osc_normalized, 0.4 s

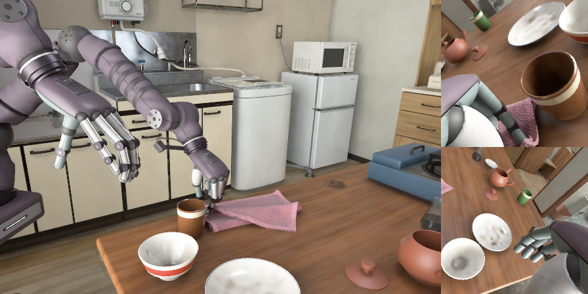R 576 -76 243, 0 0 -100, 100 0 0, 114, tips 15 -24 137, 21 109 141, 4 109 141, -13 110 136, -28 111 118. L 688 214 31, 0 0 -100, -88 48 0, 0, tips 15 -27 140, 16 -43 140, 7 -38 67, -9 -36 58, -23 -35 52. Camera 893 -524 442, -22 93 -30, 97 23 1

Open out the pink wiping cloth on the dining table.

[0.000, 0.000, 0.000, 0.000, 0.000, 0.000, -1.00, 0.000, 0.000, 0.000, 0.000, 0.000, 0.000, 0.000, 0.000, 0.000, 0.000, 0.000, 0.000, 0.000, 0.000, 0.000, 0.005, -0.001, 0.104, 0.002, -0.005, 0.000, 0.50, -0.013, 0.223, 0.044, -0.025, -0.286, 0.063, 0.002, 0.013, 0.062, 0.000, 0.016, 0.060, 0.003, 0.020, 0.047]
